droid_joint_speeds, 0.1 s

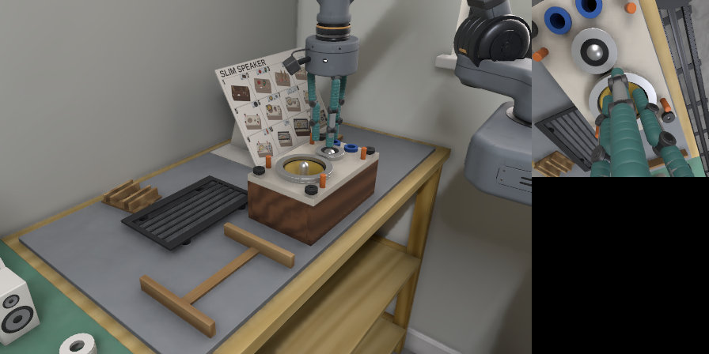R joints 24 -66 19 120 -15 49 103, 435 128 186, 1 -3 -100, -96 -29 0, 31. Torso joints 856. Base. Camera 23 860 524, 55 -70 -47, -79 -62 0

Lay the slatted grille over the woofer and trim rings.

[-0.32, 0.28, 0.42, -0.67, -0.02, 0.28, -1.64, 0.68, 0.000, 0.000, 0.000, 0.00]
